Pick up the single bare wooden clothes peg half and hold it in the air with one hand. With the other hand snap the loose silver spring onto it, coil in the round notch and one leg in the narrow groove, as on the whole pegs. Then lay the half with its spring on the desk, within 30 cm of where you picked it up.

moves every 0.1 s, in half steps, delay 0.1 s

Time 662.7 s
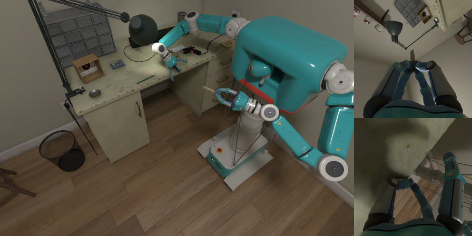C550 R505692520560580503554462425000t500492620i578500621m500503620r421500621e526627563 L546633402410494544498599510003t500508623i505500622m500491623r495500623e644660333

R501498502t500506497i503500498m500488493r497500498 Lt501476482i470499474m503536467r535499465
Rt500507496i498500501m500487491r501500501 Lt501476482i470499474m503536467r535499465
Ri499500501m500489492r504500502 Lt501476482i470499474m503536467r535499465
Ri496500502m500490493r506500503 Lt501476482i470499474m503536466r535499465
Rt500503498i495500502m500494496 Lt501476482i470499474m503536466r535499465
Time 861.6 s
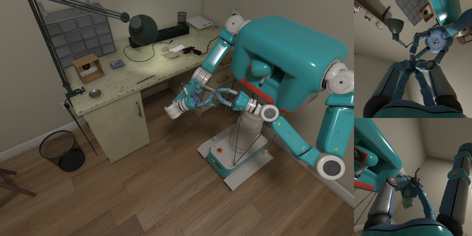C550 R539635405577437494499508400016t500485623i596500609m500514623r404500608e537665470 L546633402410491543496599514003t500508622i506500622m500491623r495500623e646664336

Lt498477483i471496475m497536466r535496466
R503498501 Lt499477483i471496475m497536466r535496466
R503498501500500500500 Lt499477483i471496475m497536466r535496466
Lt499477483i471496475m497536466r535496466
Lt499477483i471496475m497536466r535496466
Lt499477483i471496475m497536466r535496466
Rt500505500m500495500 Lt499477483i471496475m497536466r535496466
R502498499500502500500 Lt499477483i471496475m497537466r535496466
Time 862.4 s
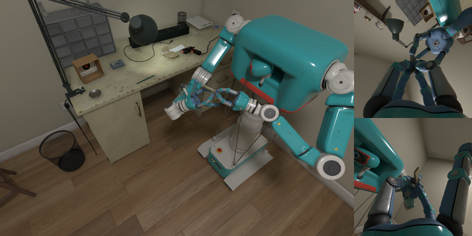C550 R539635405578437495500508400016t500485623i596500609m500514623r404500608e537665469 L546633402410491543496599513003t500508622i506500622m500491623r495500623e646664336

R502498499500504500500t500505500m500495500 Lt499477483i471496475m497537466r535496466
Rt500505500m500494500 Lt499477483i471496475m497537466r535496466
Rt500505500m500495500 Lt499477483i471496475m497536466r535496466
Rt500505500m500494500 Lt499477483i471496475m497537466r535496466
Rt500502499m500496498 Lt499477483i471496475m497537466r535496466
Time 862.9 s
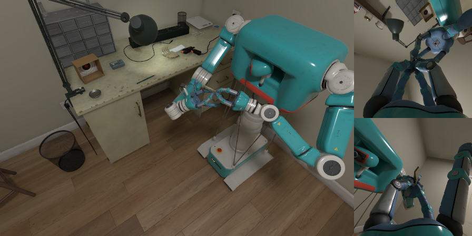C550 R539635405577437494498508400003t500492624i596500609m500508625r404500608e537665470 L546633402410491543496599513003t500508622i506500622m500491623r495500623e646664336

Rt500505496i499500501m500491494r503500503 Lt499477483i471496475m497537466r535496466
Rt500506496i496500504m500490493r505500504 Lt499477483i471496476m497537466r535496466
Rt500508496i494500505m500489494r505500504 Lt499477483i471496476m497537466r535496466
Ri494500505m500490495r505500504 Lt499477483i471496476m497537466r535496466
Ri495500504r505500504 Lt499477483i471496476m497537466r535496466
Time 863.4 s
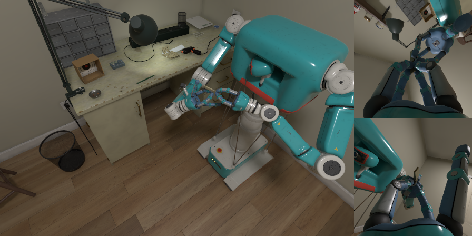C550 R539635405577437494498508400001t500493623i591500613m500507623r409500612e537665470 L546633402410491543496599513003t500508622i506500622m500491623r495500623e646664336

Ri495500503r505500504 Lt499477483i471496476m497537466r535496466
R501498502500506500500t500509495i497500502m500486492r506500504 Lt499477483i471496476m497537466r535496466
R501498504500514500500t500511494i498500502m500484491r506500504 Lt499477483i471496476m497537466r535496466
R503498508500528500500i495500503m500483490r506500503 Lt499477483i471496476m497537466r535496466
R505498507500544500500t500511493i495500503r506500503 Lt499477483i471496476m497537466r535496466
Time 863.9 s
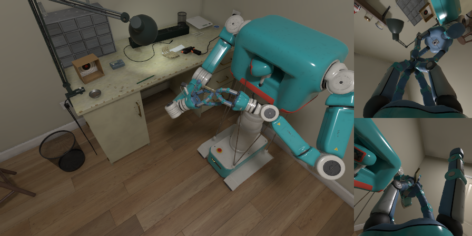C550 R539635405577437488491508401000t500493623i588500616m500507623r416500617e538667472 L546633402410491543496599514003t500508622i506500622m500491623r495500623e646664336

R505500509500556500500t500512493i498500501m500482489r505500503 Lt499477483i471496476m497537466r535496466
R505500509499562503500t500514491m500479486r505500503e542554574 Lt499477483i471496476m497537466r535496466
R507498508500564506500t500515490m500476482r505500502 Lt499475481i469496473m497538462r536497463
R509498507501568508500t500516489m500473479r503500501 Lt499473477i466496467m498541456r539497456
R509498507502568510500t500516489m500470476 Lt499470474i463497461m498542450r540498450
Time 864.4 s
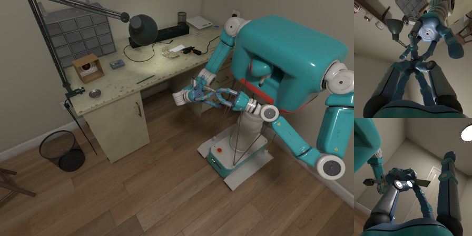C550 R540635406560439449440507420000t500496622i580500620m500507624r424500622e548681490 L546633402410491543497599513003t500508622i506500622m500491623r495500623e646664336

R509498507502568510500t500518487m500469474r501500500 Lt499469472i462497458m498543447r541498447
R508500505501568508500 Lt499470472i463497459m498543447r541498447
R510500505501566508500t500516488m500468472 Lt499470472i463497459m498543447r541498447
R508498504503556508500t500515489 Lt499470473i463497460m498543448r541498447
R503498503502542506500 Lt499470473i463497460m498543448r542498447
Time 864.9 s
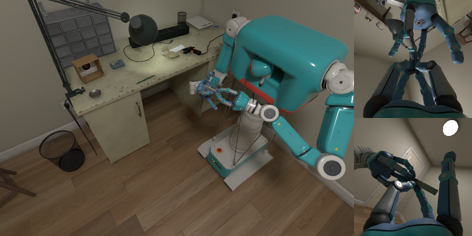C550 R542635407521444420403501474000t500498620i580500620m500510625r425500622e574690503 L547633403410491543496599513003t500508622i505500621m500491623r494500623e646663336

R501498502501526502500t500514491m500465470 Lt499470473i463497460m498543447r542498446
R501498502500512500500 Lt498470473i463497460m498543447r542498446
Lt498470474i463497461m498543448r542498446
Rt500514491m500463468 Lt498470473i463497460m498543448r542498445
Lt498472476i465497465m498542452r541498450
R502498499501510502500 Lt498473478i466496468m497541455r540497453
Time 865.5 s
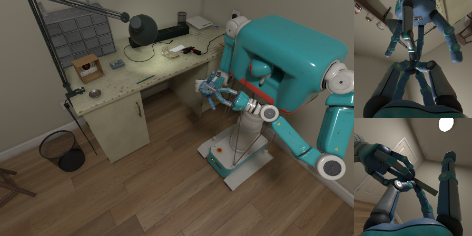C550 R542635407513444418401500485000t500498621i580500620m500510626r425500622e578690504 L546633403410491544496599514003t500508622i505500621m500491623r494500623e646663336

R503500501501524502500 Lt498478484i472496477m497537464r536496463
R503500503500530500500t500513492m500462467 Lt498478485i473496478m497537465r536496464
R503502503502528499500 Lt498478484i473496478m497537464r538497459
R501502502503522501500 Lt498475481i469496473m497540459r541497452
Lt498472477i466496467m497542452r543498445
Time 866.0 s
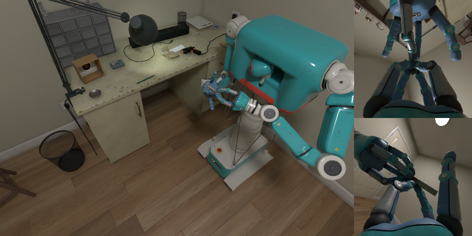C550 R542636407496445416400499505001t500497621i580500620m500512626r425500622e589690504 L546633403410491544497599513003t500508622i505500621m500491623r493500624e646663336

Rt500513492m500461465 Lt498470473i463497461m498543446r543498439
Lt498471476i465497466m498542451r542498444
Rt500516487m500472475 Lt498471475i465497465m498542450r539498450
R506496500498490501500t500513489i502500499m500475479r497500499 Lt498470474i463497462m498543448r540498447
R504496499497476499500t500503496i509500494m500488490r489500495 Lt498470474i463497462m498543447r540498447
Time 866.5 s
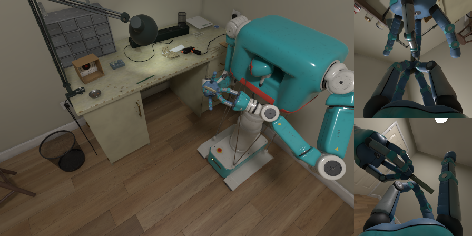C550 R541636408495445416400499507000t500499620i581500620m500505623r425500622e589690504 L547633402410491543496599513003t500508622i505500621m500491623r496500622e646663336

R501496497497454499500t500488502i513500490m500504498r483500491 Lt498470474i463497462m498543448r540498447
R499496498497432499500t500484504i511500492m500510500r486500491 Lt498470473i464497462m498542448r540498446
R497496499495430498500m500510501r487500490 Lt498470474i464497462m498542449r540498447
R497496499497446499500t500492502i505500496m500509501 Lt498470474i464497462m498543448r540498447
R500494500498466501500m500507501 Lt498472477i466496468m498541454r539497453
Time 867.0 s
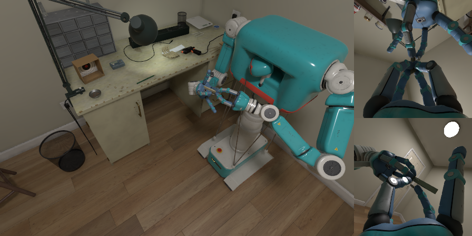C550 R541636407536443426410500456018t500484623i591500613m500516623r406500610e565688501 L547633402410491542496599513003t500508622i505500621m500491623r496500622e646664336

Ri503500497m500505500r498500498 Lt498477483i471496477m497538463r535497463
R501498502500496500500i503500497m500501500 Lt498478484i473495479m497537464r534496465
Ri503500497m500498500 Lt498478484i473495479m497538463r534496465
Ri502500498 Lt499478484i473495478m497538463r534496465
Ri502500498 Lt499477484i473495478m497538463r534496465
Lt499477484i473495478m497538463r534496465
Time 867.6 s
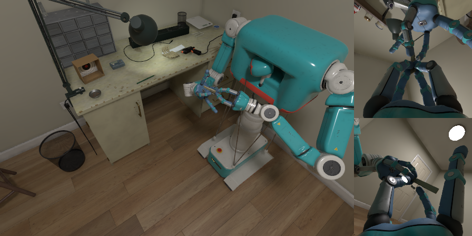C550 R541636407541442429414500450021t500483623i591500613m500518623r404500608e563688500 L546633402410491543496599513003t500508622i506500622m500491623r496500623e646664336

R502496499500498500500 Lt499477484i473495478m497538463r534496465
R501496497501492497500i504500497 Lt499477484i473495478m497538463r534496465
R498498494502484495500 Lt499477484i473495478m497538463r534496465
R497502491504472492500 Lt499477483i473495478m497538463r534496465
R498502490503466490500i503500497 Lt499477483i473495478m497538463r534496465
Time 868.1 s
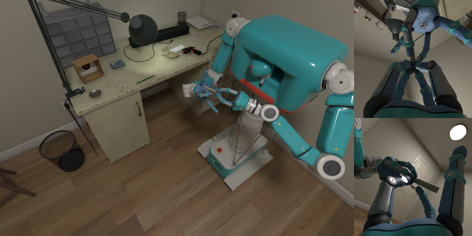C550 R541636406546442433419503442020t500483623i592500612m500517623r404500608e558686497 L547633402410491543496599513003t500508622i506500622m500491623r496500623e646664336

R501500491501470491500i503500497 Lt499477483i473495478m497538463r534496465
R502498495500478494500i503500497 Lt499477483i473495478m497538463r534496465
Ri502500498 Lt499477483i473495478m497538463r534496465
Lt499477483i473496478m497538463r534496465
R501498502500500500500 Lt499477483i473496478m497538463r534496465
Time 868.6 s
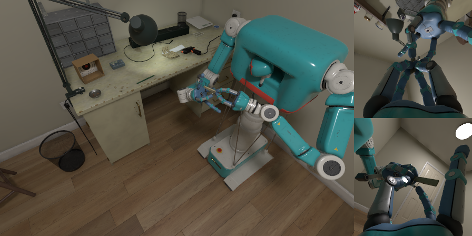C550 R541636405555440442432507427020t500483623i593500612m500517623r404500608e554684493 L546633402410491543496599513003t500508622i506500622m500491623r496500623e646664336

Ri502500498 Lt499477483i473496478m497538463r534496465
Rt500505500i505500496m500495500 Lt499477483i473496478m497538463r534496465
R500498500502498499500 Lt499477483i473496478m497538463r534496465
R500500500t500505500m500495500 Lt499477483i472496478m497538463r534496465
Rt500505500m500495500 Lt499477483i472496478m497538463r534496465
R501498502t500505500m500495500 Lt499477483i472496478m497538463r534496465
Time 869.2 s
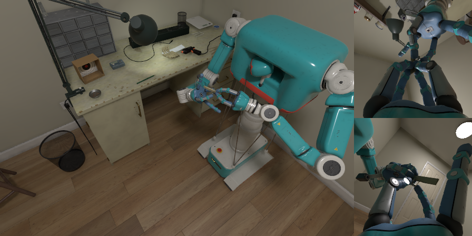C550 R541637405556440443433508426010t500489623i595500609m500512623r404500608e553684493 L546633402410491543496599513003t500508622i506500622m500491623r496500623e646664336

Rt500505500i501500499m500495500 Lt499477484i473496478m497538463r534496466
Rt500505500m500494500 Lt499477484i472496478m497538463r534496466
Rm500498500 Lt499477484i472496478m497538463r534496466
Rt500503497m500494496r501500501 Lt499477484i472496478m497538463r534496466
Rt500506495i498500502m500488492r503500502 Lt499477483i472496478m497538462r534496465
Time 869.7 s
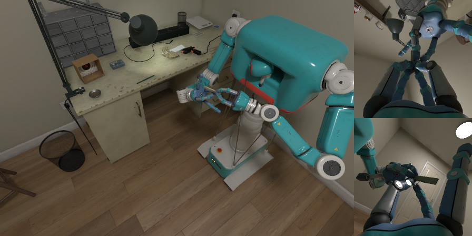C550 R541637405556440443433508426003t500493624i595500610m500509625r404500608e553684494 L547633402410491543496599513003t500508622i505500622m500491623r496500623e646664336

Ri495500504r505500504 Lt499477483i472496478m497538462r534496465
Rt500507496i493500506m500489494r505500504 Lt499477483i472496478m497538463r534496466
Rr505500504 Lt499477483i472496478m497538463r534496466
Ri495500504r505500504 Lt499477483i472496478m497538463r534496466
Ri495500503r506500504 Lt499477483i472496478m498538463r534496466
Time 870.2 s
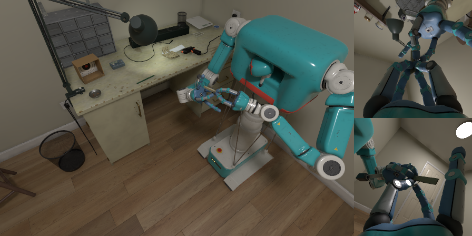C550 R541637405556440443433508426001t500493623i588500615m500508623r410500613e553684494 L546633402410491543496599514003t500508622i506500622m500491623r496500623e646664336

R501498502501500502500 Lt499477483i472496478m498538463r534496466
R501498504r506500504 Lt499477484i472496478m498538463r534496466
R502496506501500504500i496500502r506500503 Lt499477484i472496478m498538463r534496466
R503496508504500505500i495500503r505500503 Lt499477483i472496478m498538462r534496466
R501496508507498506500t500506497i494500503r505500503 Lt499477483i472496478m498538462r534496466
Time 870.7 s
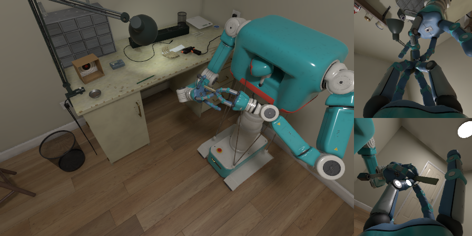C550 R541637406557442442433508427001t500494622i583500618m500508623r418500618e553684494 L547633403410491543496599514003t500508622i506500622m500491623r496500623e646664336

R497496510507498508500 Lt499474480i469496473m498540457r536497460
R495496508508498510500m500488493r504500502 Lt499471476i465496467m498542451r539497454
R494496507508498510500t500505498i497500501r504500502 Lt499469472i463497461m499543445r540498448
R494496507508500510500 Lt499469472i463497461m499543445r540498448
R496494506507500508500m500492496 Lt499469472i463497461m499543446r540498448
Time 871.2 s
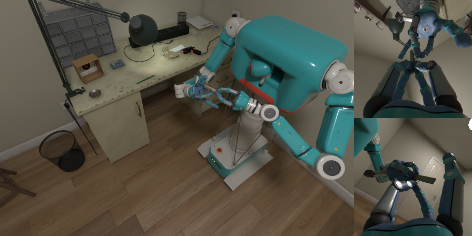C550 R540637407562452438433508426000t500497621i576500621m500505622r423500621e547682498 L547633403410491543496599514003t500508622i505500622m500492623r496500622e646664336

R498496505504498505500t500503498 Lt499469473i463497462m498542449r540498448
Lt499469473i463497462m499542449r540498448
Rm500491495 Lt499469473i463497462m499542448r540498448
Lt499469473i463497462m499542447r540498448
Lt499469473i463497462m499542447r540498448
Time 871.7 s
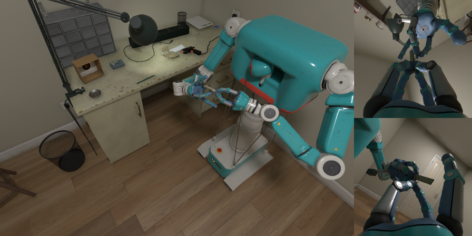C550 R539637408564455438433508426000t500497621i575500622m500506623r424500622e545681499 L547633403410491543496599514003t500508622i505500622m500492623r496500622e646664336

Lt499469472i463497461m499542448r540498448
Lt499469473i463497462m499542449r540498448
R501498502t500501499i504500498m500493496r496500498 Lt499469473i463497462m499542449r540498448
Rt500495500i513500493m500500498r488500493 Lt499469473i463497462m499542449r540498448
R502498499t500491501i516500490m500506500r485500491 Lt499469472i463497461m499542448r540498448
Rt500491502i515500490m500507501r485500490 Lt499469473i463497462m499542448r540498448
Ri511500492m500508501r488500491 L503496501t499472477i467496468m498540455r538497455
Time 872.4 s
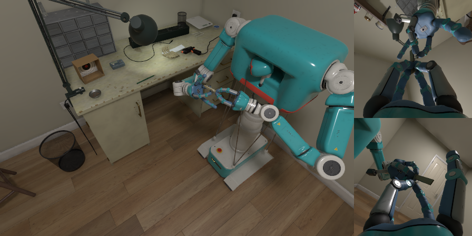C550 R539637408564455438433508426002t500493622i585500617m500508622r416500617e545681499 L546633402410491543496599514003t500508622i505500622m500492623r496500623e646664336

R501498502t500497501 Lt499477483i473496478m498536466r534497466
Ri504500497m500502500r496500497 Lt499477483i473496478m498537463r534496466
L501496502t499477483i473496478m498538462r534496466
Rm500499500 Lt499477483i473496478m498538462r534496466
R500498500 Lt499477483i473496478m498538462r534496466
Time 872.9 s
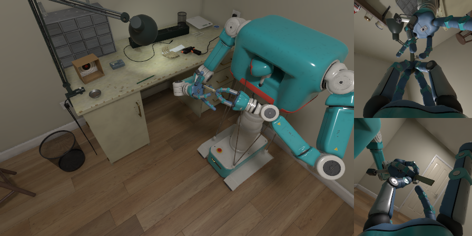C550 R539637408564455438433508426015t500486623i597500608m500515623r404500608e545681499 L547633402410491543496599513003t500508622i505500622m500492623r496500623e646664336

R499500498496496501500 Lt499477483i473496478m498538462r534496466
R498498494492492501500 Lt499477483i473496478m498538462r534497466
R501498491486488503500 Lt499477483i473496478m498538462r534497466
R504498492482484504500 Lt499477483i473496478m498538462r534497466
R506494493483482506500 Lt499477483i473496478m498538462r534497466
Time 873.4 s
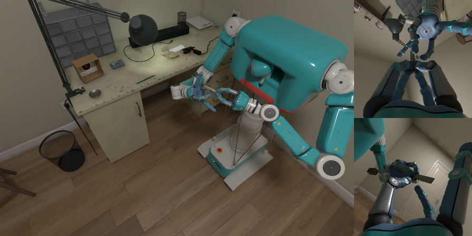C550 R539637406569451446439501421014t500486623i597500608m500514623r404500609e544680494 L547633403410491543496599513003t500508622i505500622m500492623r496500623e646664336

R510492492483484506500 Lt499477483i473496478m498538462r534497466
R510492492487488505500 Lt499477483i473496478m498538462r534497466
R509494495491490503500 Lt499477483i473496478m498538462r534497466
R506496498 Lt499477483i473496478m498538462r534497466
Lt499477483i473496478m498538462r534497466
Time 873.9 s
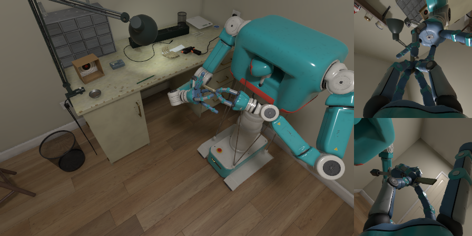C550 R541636405577449461449488415014t500486623i597500608m500514623r404500609e541675485 L546633403410491543496599514003t500508622i505500622m500492623r496500623e646664336

Lt499477483i473496478m498538462r534497466
Lt499477483i473496478m498538462r534497466
Lt499476483i473496478m498538462r534497466
Lt499476483i473496478m498538462r534497466
Lt499476483i473496478m498538462r534497466
R503496503 Lt499476482i473496478m498538462r534497466
R507496506 Lt499476482i473496478m498538462r534497466
R507494508 Lt499476482i473496478m498538462r534497466
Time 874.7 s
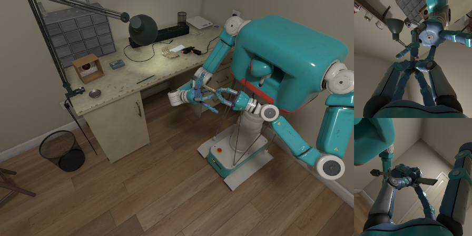C550 R542636405577449461449488415014t500486623i597500608m500514623r404500609e542676485 L546633403410491543496599513003t500509622i505500622m500492623r496500623e646664336

R505494509 Lt499476482i473496478m498538462r534497466
R503496508 Lt499476482i473496478m498538462r534497466
R501498508 Lt499476482i473496478m498537462r534497466
R501498508 Lt499476482i473496478m498537462r534497466
R499498509 Lt499476482i473496478m498537462r534497466
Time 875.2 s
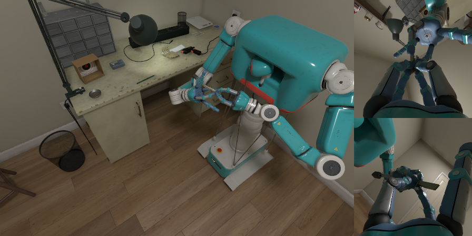C550 R542635407577449461449488415016t500486623i597500608m500516624r404500609e542677487 L547633403410491543496599514003t500509622i505500622m500492623r496500623e646664336

R498498507m500497499 Lt499476482i473496478m498537462r534497466
R498498507m500495498 Lt499473479i469496473m499540457r536497461
R498496505m500494498 Lt499471475i466497467m499541451r538498455
R498496505m500493497 Lt499468471i463497461m499543444r540498448
R497496503m500492497 Li463497462m499543445r540498449
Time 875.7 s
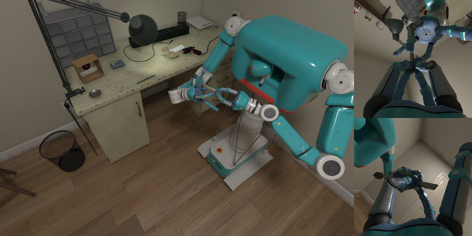C550 R542635408577449461449488415018t500486623i597500608m500518625r404500609e542677488 L547633403410491543496599514003t500508622i505500622m500492623r496500623e646664336

Lt499469472i463497462m499542448r540498449
Rm500491496 Lt499469472i463497462m499542448r540498449
Rm500491496 Lt499469472i463497462m499542448r540498449
Rm500490496 Lt499469472i463497462m499542448r540498449
R499496498504496499500m500490496 Lt499469472i463497462m499542448r540498449
R497496492508490497500m500490495 Lt499469472i463497462m499542448r540498449
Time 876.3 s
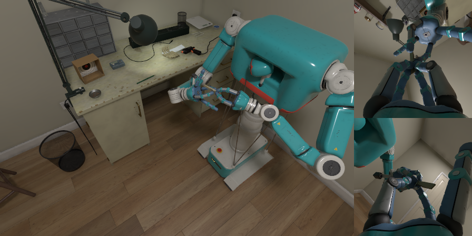C550 R541635408577449461449489415016t500486623i597500608m500516624r404500609e541676487 L547633403410491543497599514003t500508622i505500622m500492623r496500622e646664336

R497496491509488495500m500490495 Lt499469472i463497462m499542448r540498449
R497496491511488494500 Lt499469472i463497462m499542448r540498449
R500496494508492497500m500494497 Lt499469472i463497462m499542448r540498449
R499496498m500496498 Lt499472476i466497469m499540455r538497456
Rm500498499 Lt499476482i473496478m499536465r534497467
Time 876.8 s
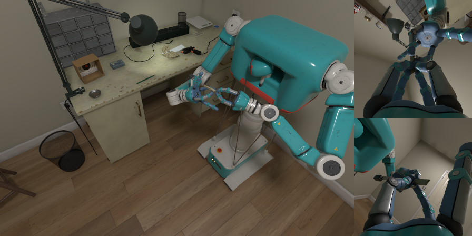C550 R540635406578449464457497410009t500486623i597500608m500509621r404500609e539674485 L546633403410491543497599514003t500508622i505500622m500492623r496500623e646664336

Rm500499500 Lt499476483i473496479m499537463r533497467
Rm500500499 Li473496478m499538462r533497467
Rm500501500 Lt499476482i473496478m499538462r533497467
Rt500503500m500501501 Lt499476482i472496478m499537462r533497467
R503498501t500505500m500503502 Lt499476482i473496478m499537462r533497467
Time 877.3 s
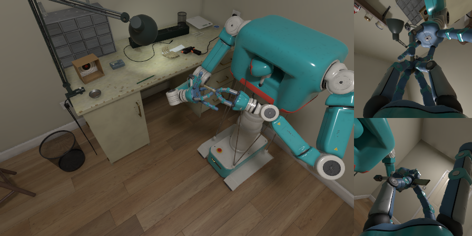C550 R540635406578449464457497410010t500487623i597500608m500510621r404500609e539674485 L546633403410491543496599513003t500509622i505500622m500492623r496500623e646664336

Rt500505500m500503502 Lt499476482i473496478m499537462r533497467
Rt500505500 Lt499476482i473496478m499537462r533497467
Rt500505500 Lt499476482i473496478m499537462r533497467
Rt500505500m500501500 Lt499476482i473496478m499537462r533497467
Rt500502498m500496498 Li473496478m499537462r533497467
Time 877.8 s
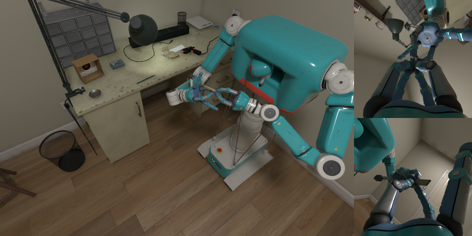C550 R540635406578449464457497410005t500494624i597500608m500513623r404500609e539674485 L546633402410491543496599513003t500509622i505500622m500492623r496500623e646664336

Rt500505496i498500502m500490495r503500502 Li473496478m499537462r533497467
Rt500508494i495500504m500485493r505500504 Li473496478m499537462r533497467
Ri494500505m500488494r505500504 Li473496478m499537462r533497467
Rt500507496i494500505m500490495r505500504 Li473496478m499537462r533497467
Ri495500504r505500504 Li473496478m499537462r533497467
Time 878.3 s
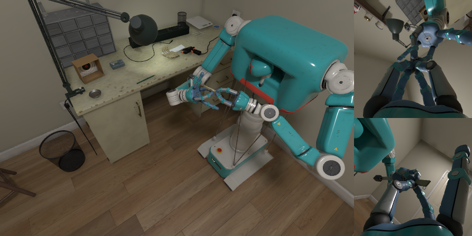C550 R540635406578449464457497410000t500496622i592500612m500509621r408500612e539674485 L546633403410491543497599513003t500509622i505500622m500492623r496500623e646664336

Ri495500504m500490495r505500504 Li473496478m499537462r533497467
Rt500508496i495500504r506500504 Li473496478m499537462r533497467
Rm500489494r506500504 Li473496478m499537462r533497467
R499500503t500508495r506500504 Li473496478m499537462r533497467
R498500505t500508495r506500503 Li473496478m499537462r533497467
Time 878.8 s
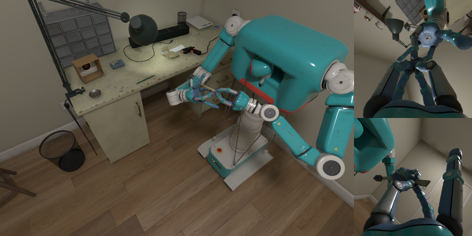C550 R540635406578449464457497410000t500496622i586500617m500509622r416500618e539674485 L546633403410491543496599513003t500509622i505500622m500492623r496500623e646664336

R496500506m500488493 Lt499473478i469497473m499540457r536497462
R496500506m500488493 Lt499470474i465497467m499541450r538498455
R498500505r504500502 Lt499468470i463497461m499542444r540498449
Rt500501499m500496498r504500502 Lt499471475i466497469m499541452r538498457
Rt500501500m500497499r503500501 Lt499474480i471496476m499538461r535497465
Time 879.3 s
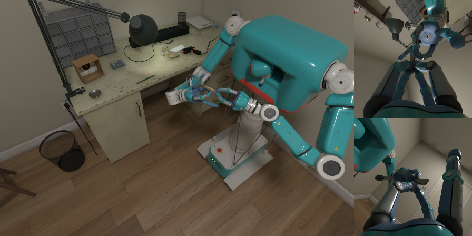C550 R539635407578449464457497410000t500500620i585500617m500504620r423500621e539674485 L546633403410491543496599513003t500508622i505500622m500492623r496500623e646664336

Rt500499501i501500499m500499500r499500500 Li471496476m499538462r535497465
Rm500499500r497500499 Li470496475m499539459r535497464
Rm500499499r497500498 Lt500476482i473496479m499537463r533497468
R500496500i501500500m500499500r501500500 Li473496479m499537463r533497468
R499494498i499500501m500500499r503500501 Li473496479m499537463r533497468
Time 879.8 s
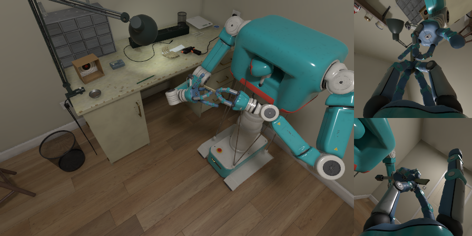C550 R539635407578449464457497410000t500499621i586500616m500505621r422500621e539674485 L547633403410491543496599513003t500508622i505500622m500492623r496500623e646664336

R499494498t500499500i499500501m500502500 Li472496478m499537463r533497468
R499494498t500497500m500503500 Li472496478m499537463r533497468
Rt500492500i502500498m500505500r495500498 Li472496478m499537463r533497468
Rt500493500 Li472496478m499537463r533497468
Rm500505501 Li472496478m499537463r533497468
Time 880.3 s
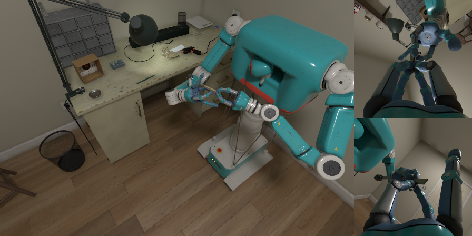C550 R539635406578449464457497410002t500494621i585500617m500509621r422500621e538674485 L547633402410491543496599513003t500508622i505500622m500492623r496500623e646664336

Rt500497501i504500497m500502501r494500496 Li472496478m499537463r533497468
Rt500497501i509500493m500501501r490500494 Li472496478m499537463r533497468
Rt500497501m500501501r489500493 Li472496478m499537463r533497468
Rt500497501i507500495m500501501r490500492 Li472496478m499537463r533497468
Ri505500496m500501501r494500495 Li472496478m499537463r533497468
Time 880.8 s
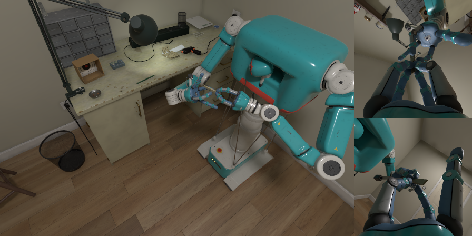C550 R539635406578449464457497410012t500488622i589500614m500513622r408500612e538674485 L547633403410491543496599514003t500508622i505500622m500492623r496500623e646664336

Rm500501501 Li472496478m499537463r533497468
Ri503500497r498500498 Li472496478m499537463r533497468
Ri503500497r497500497 Lt500475481i472496478m499537463r533497468
R500500500 Li472496478m499537463r533497468
R497502499i503500498r498500498 Li472496478m499537463r533497468
R492506503 Li472496478m499537463r533497468
